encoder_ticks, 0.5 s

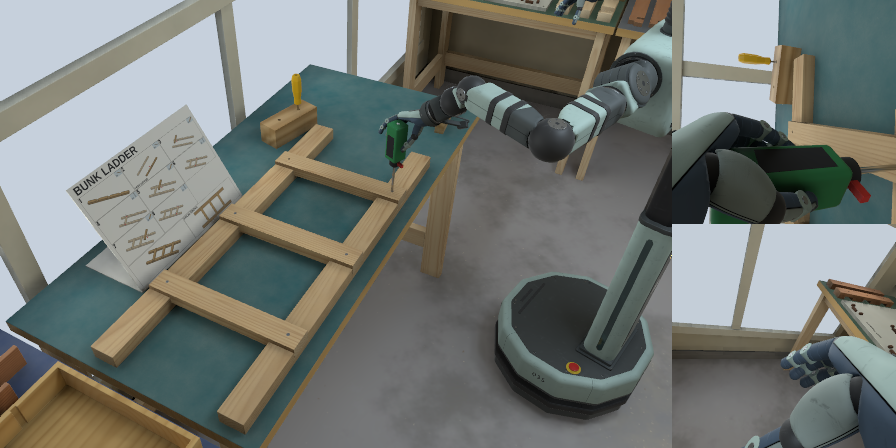R joints 137 89 50 92 52 -3 -51, 503 -482 236, 19 42 -89, 91 -42 0, 78, tips 12 -6 104, 18 84 105, 3 84 106, -10 85 103. L joints 143 91 41 108 51 24 -106, 483 495 209, 18 45 -88, -96 26 -6, 36, tips 12 -20 105, 20 -68 106, 3 -68 106, -12 -94 100. Torso joints 811. Base. Camera -271 1571 1102, 50 -55 -67, -74 -67 0
3604,3056,2617,3095,2637,2008,1470,78,12,-6,104,18,84,105,3,84,106,-10,85,103,3670,3088,2518,3279,2625,2317,840,36,12,-20,105,20,-68,106,3,-68,106,-12,-94,100,811,0,0,2048

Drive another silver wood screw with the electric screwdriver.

3603,3052,2616,3095,2635,2009,1473,78,12,-7,104,18,84,105,3,84,106,-11,85,103,3661,3093,2507,3273,2603,2311,823,21,17,-57,89,19,-50,103,4,-54,104,-11,-92,101,811,0,0,2048
